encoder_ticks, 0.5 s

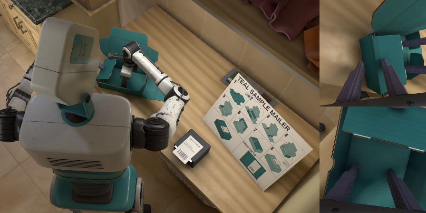R joints 52 17 -58 77 57 -89 -37, 516 -65 17, 2 17 -98, 99 -11 0, 63. L joints 42 20 -30 73 71 -84 15, 550 68 68, 5 -66 -75, -16 -75 65, 38. Torso joints 396. Base. Camera -417 -262 1430, 49 1 -87, 6 -100 2
2644,2243,1391,2920,2693,1032,1630,63,2523,2272,1701,2878,2861,1098,2223,38,396,0,0,2048

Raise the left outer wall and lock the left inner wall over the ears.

2635,2242,1386,2908,2689,1047,1622,64,2544,2240,1655,2888,2799,1100,2277,38,395,0,0,2048
